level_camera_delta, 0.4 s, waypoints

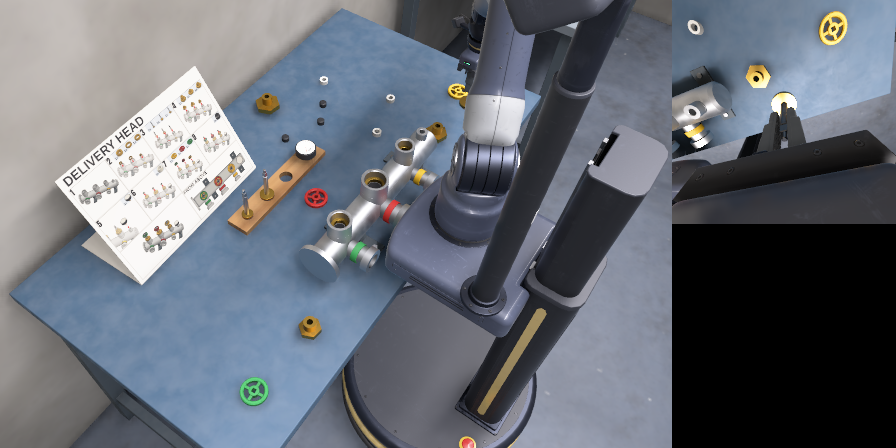R 356 1052 1185, 1 100 0, 62 -1 79, 11. Base. Camera 2026, 1 81 58, 100 -2 0

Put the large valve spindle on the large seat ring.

R397450383499498500489 B500500500
